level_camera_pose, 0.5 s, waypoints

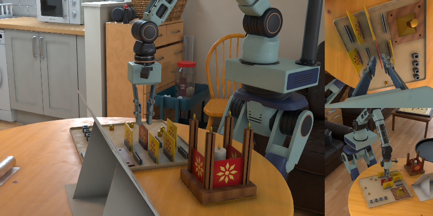R -51 432 1320, 0 100 0, -95 0 -32, 22. Base. Camera 535, 1 29 96, 100 -2 0
R487608580500600500405500468022 B500500500

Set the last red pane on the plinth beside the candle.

R487614580500600500405500468022
